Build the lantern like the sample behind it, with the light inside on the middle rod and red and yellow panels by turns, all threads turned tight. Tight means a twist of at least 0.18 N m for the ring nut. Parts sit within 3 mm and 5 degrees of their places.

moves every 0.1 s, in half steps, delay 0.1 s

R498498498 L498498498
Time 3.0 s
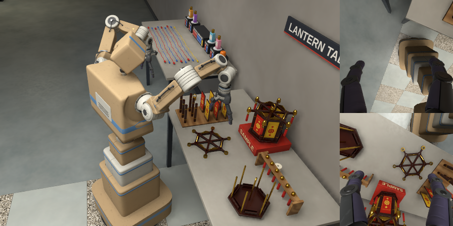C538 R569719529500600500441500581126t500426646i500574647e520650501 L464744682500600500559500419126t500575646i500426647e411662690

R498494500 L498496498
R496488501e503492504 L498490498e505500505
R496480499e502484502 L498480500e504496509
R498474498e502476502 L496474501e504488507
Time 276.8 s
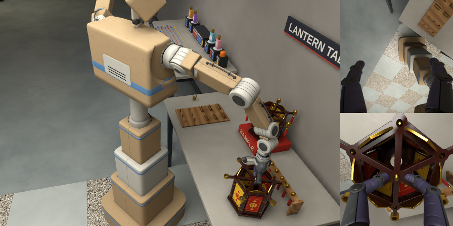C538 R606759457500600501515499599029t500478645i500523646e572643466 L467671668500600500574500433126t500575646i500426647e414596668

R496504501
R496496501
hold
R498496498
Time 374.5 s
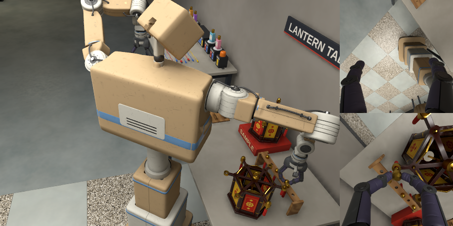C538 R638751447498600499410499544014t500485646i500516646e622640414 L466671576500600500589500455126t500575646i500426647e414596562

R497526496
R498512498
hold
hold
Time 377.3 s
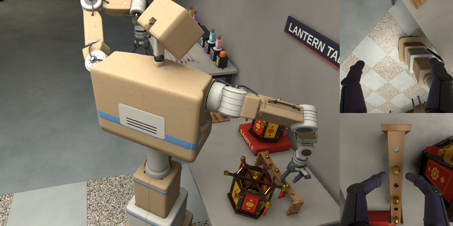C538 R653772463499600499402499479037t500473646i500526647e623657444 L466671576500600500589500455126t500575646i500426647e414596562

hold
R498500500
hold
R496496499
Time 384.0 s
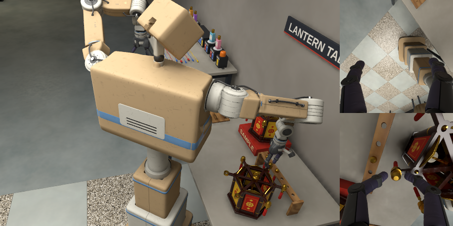C538 R631757480498600498417497444033t500475646i500524647e626647444 L466671576500600500589500455126t500575646i500426647e414596562

R498466498500502500500
R500456500500510500500i500502500
R507456505500522500500
R519470510500532500500
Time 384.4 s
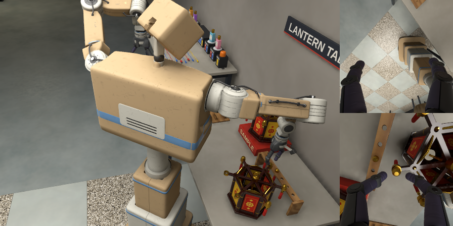C538 R631751480498600498414498449037t500473646i500526647e626645441 L466671576500600500589500455126t500575646i500426647e414596562

R532490516500536500500
R539510520500536500500
R541524522502536498500
R537532519502536498500
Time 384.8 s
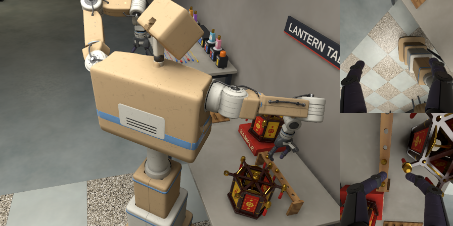C538 R639751483498600499404497472037t500473646i500526647e626645444 L466671576500600500589500455126t500575646i500426647e414596562

R528538515502536498500
R520540510502536498500
R514542507500536498500
R509542506500536498500
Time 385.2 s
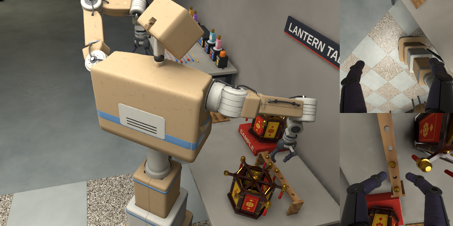C538 R645759486498600500400498498037t500473646i500526647e624651451 L466671576500600500589500455126t500575646i500426647e414596562

R505546505502536498500
R502544502502532498500
R500542500500530498500
R500538498500522498500
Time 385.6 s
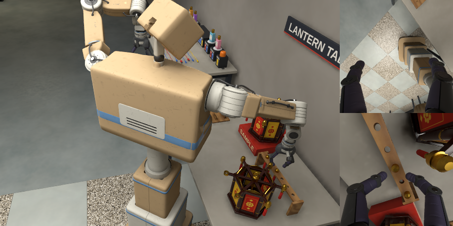C538 R647769488499600500403499523037t500473646i500526647e621660457 L466671576500600500589500455126t500575646i500426647e414596562

R498534498
R498524498
R498510498
hold
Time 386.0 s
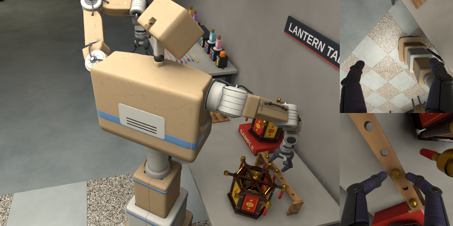C538 R647776488499600500404499529037t500473646i500526647e616667461 L466671576500600500589500455126t500575646i500426647e414596562

hold
hold
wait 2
R495494497
hold
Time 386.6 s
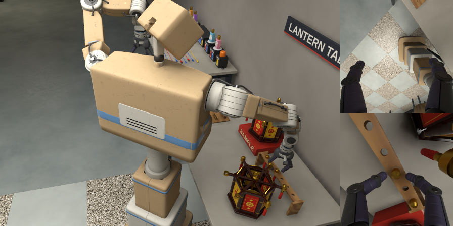C538 R647776488499600500404499529037t500473646i500526647e616667462 L466671576500600500589500455126t500575646i500426647e414596562

hold
R497496496
hold
hold
R495498497
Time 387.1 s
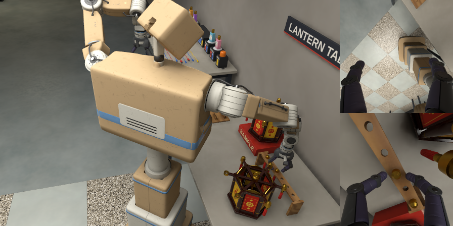C538 R647776487499600500404499529037t500473646i500526647e616667461 L466671576500600500589500455126t500575646i500426647e414596562

R495502497t500504500i500495500
hold
R497498496t500504500i500495500
Rt500504500i500495500
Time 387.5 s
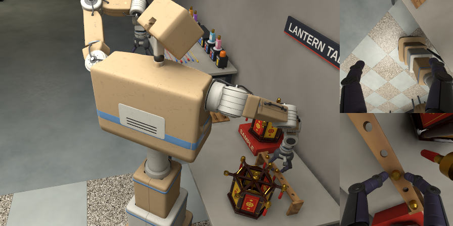C538 R647777487499600500404499529030t500476646i500523647e615668461 L466671576500600500589500455126t500575646i500426647e414596562

Rt500504500i500495500
Rt500504500i500495500
Rt500504500i500495500
Rt500504500i500495500
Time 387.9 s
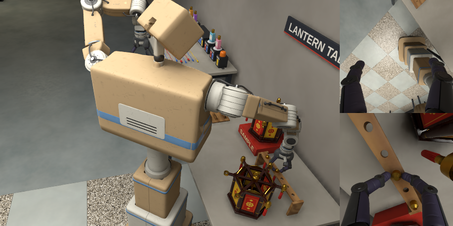C538 R647777487499600500404499529020t500481646i500517647e615668461 L466671576500600500589500455126t500575646i500426647e414596562

Rt500504500i500498500
Rt500504498i500492497
Rt500509496i500484493
Rt500514494i500477489
R496492499
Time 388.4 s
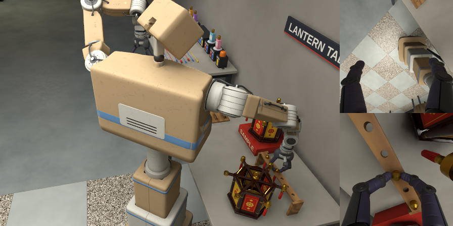C538 R647777487499600500404499529015t500483645i500515646e615668461 L466671576500600500589500455126t500575646i500426647e414596562

R496474499t500514494
R498450498
R498422498e537436472
R497402496
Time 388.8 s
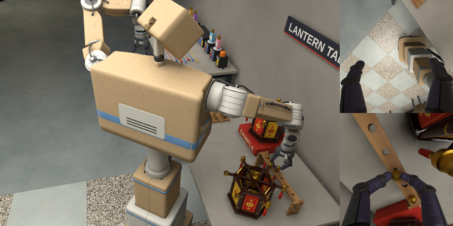C538 R647771487500600500404500529014t500483645i500514646e618664458 L466671576500600500589500455126t500575646i500426647e414596562

R495394497
R495390497
R491388496498498500500
R482390492498496502500
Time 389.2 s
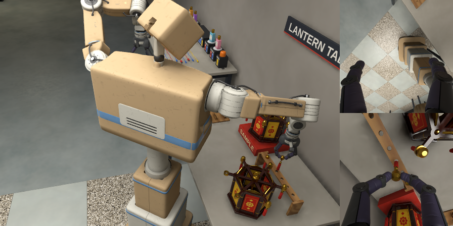C538 R647749487500600500404500529014t500484645i500514646e625649449 L466671576500600500589500455126t500575646i500426647e414596562

R460400484498494502500
R439416474501494504500
R419440466501494504500
R408464462499494504500
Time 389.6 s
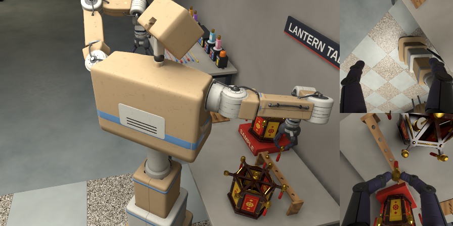C538 R638731483499600501403499525014t500484645i500514646e627639437 L466671576500600500589500455126t500575646i500426647e414596562

R404480459
R406488460498496502500
R422494467
R444496477501498504500
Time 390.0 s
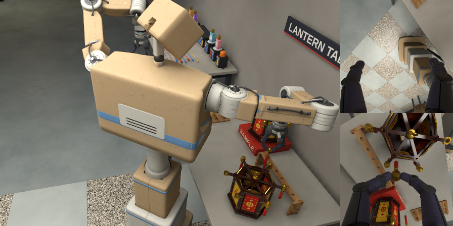C538 R619727475499600501402499522014t500484645i500514646e626638427 L466671576500600500589500455126t500575646i500426647e414596562

R467498487
hold
hold
hold
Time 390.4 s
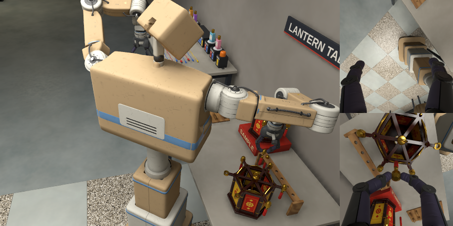C538 R614727473497600501402497521014t500484645i500514646e625638425 L466671576500600500589500455126t500575646i500426647e414596562

hold
hold
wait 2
B498502500
B493510501
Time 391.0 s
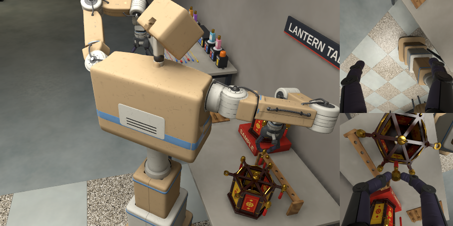C538 R614727473497600501402497521014t500484645i500514646e625638425 L466671576500600500589500455126t500575646i500426647e414596562

B485520501
R489494498 B478530502
R485492499500498498500 B473537502
B470542503
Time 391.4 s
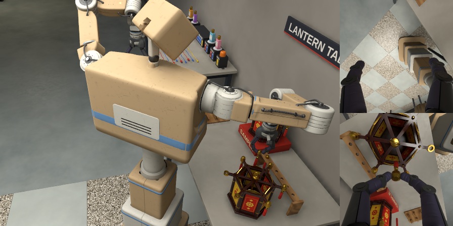C538 R605728472497600501402497521014t500484645i500514646e617638423 L457671575499600500590500455126t500575646i500426647e404596560

B469542503
B470541503
B473536502
R504500497 B479529502
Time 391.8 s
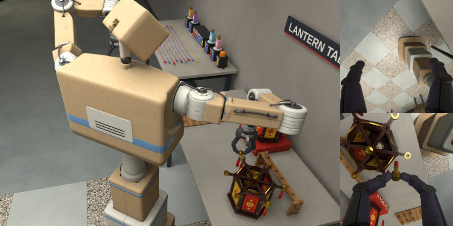C538 R583727470497600500402497519014t500484645i500514646e596638422 L434671571500600500590500456126t500575646i500426647e384596556

B487518501
hold
hold
hold
